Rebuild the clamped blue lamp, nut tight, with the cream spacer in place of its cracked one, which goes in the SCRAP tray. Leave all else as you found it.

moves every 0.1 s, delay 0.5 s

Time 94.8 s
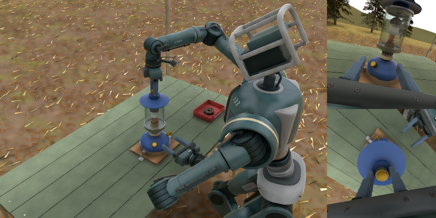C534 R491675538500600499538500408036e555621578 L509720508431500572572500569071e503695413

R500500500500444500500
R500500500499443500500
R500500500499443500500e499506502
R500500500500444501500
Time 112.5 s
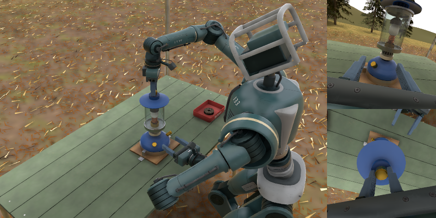C534 R491675537500600500481500402026e555619577 L509720508431500572572500569071e503695413

R501501500500556499500
R501501500500556499500
R501500500500553499500
R500500500500534499500
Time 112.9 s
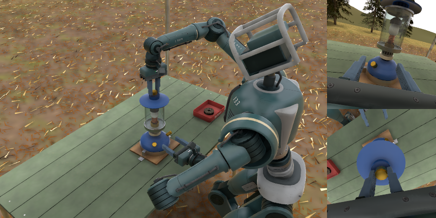C534 R491675537499600500415499447026e557615574 L509720508431500572572500569071e503695413

R500500500500513499500
hold
hold
R500500500500500499510
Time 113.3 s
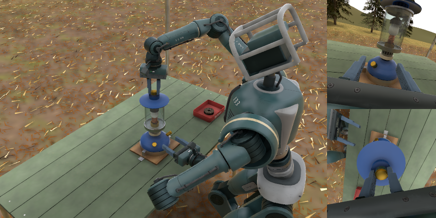C534 R491675537499600500403499524026e559609570 L509720508431500572572500569071e503695413

hold
hold
R500500500499500500500
R500500500499488500500
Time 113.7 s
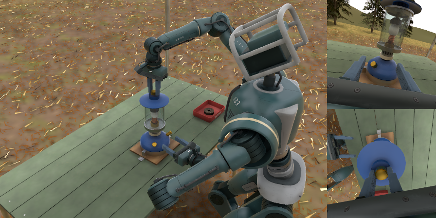C534 R491675537499600500415499552026e559608568 L509720508431500572572500569071e503695413

R501500500500467500500
R500501500500450501500
R500501500500444501500
R500500500500444501500
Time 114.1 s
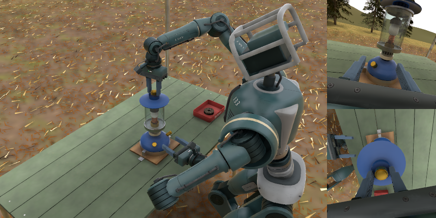C534 R491675537500600501415500552036e559608568 L509720508431500572572500569071e503695413

R500500500500444500500e497509507
R500500500500444500500
R500500500500443501500
R500500500500443501500
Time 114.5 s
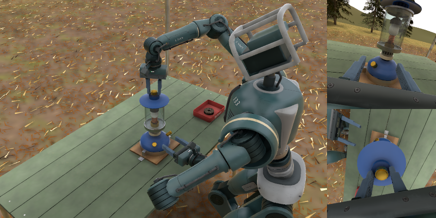C534 R491675537500600500400500505036e558611571 L509720508431500572572500569071e503695413

R500500500500444500500
R500500500500444500500
R500500500500444500500e498508504
R500500500499444501500
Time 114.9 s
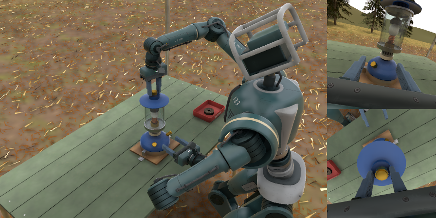C534 R491675537500600500427500431036e556615574 L509720508431500572572500569071e503695413

R500500500500444501500
R500500500500443500500
R500500500500444500500
R500500500500444500500e498507502
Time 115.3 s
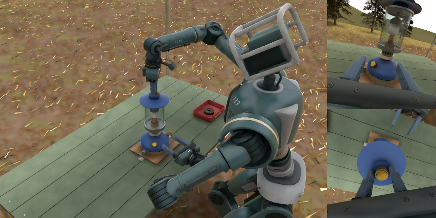C534 R491675537500600500500500400036e555620577 L509720508431500572572500569071e503695413

R500500500500443501500
R500500500500443500500
R500501500499444500500
R500500500500444500500e499506502
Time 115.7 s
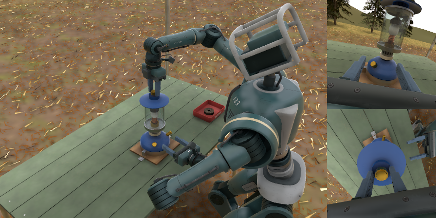C534 R491675537500600500572500430036e553624579 L509720508431500572572500569071e503695413

R500500500500444501500
R500500500500443501500
R500501500500444500500
R500500500500444500500
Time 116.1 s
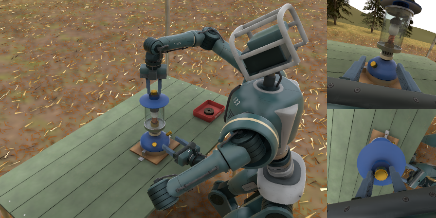C534 R491675537500600500600500503036e552627580 L509720508431500572572500569071e503695413

R500500500500444500500e498504500
R500500500500456500500
R500500500500477500500
R500500500
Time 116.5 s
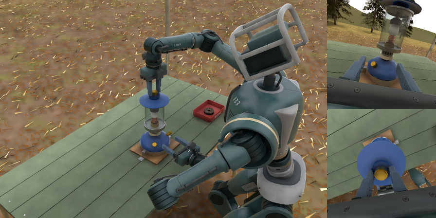C534 R491675537500600500567500574036e551631581 L509720508431500572572500569071e503695413

hold
R500500500500500500464
hold
hold
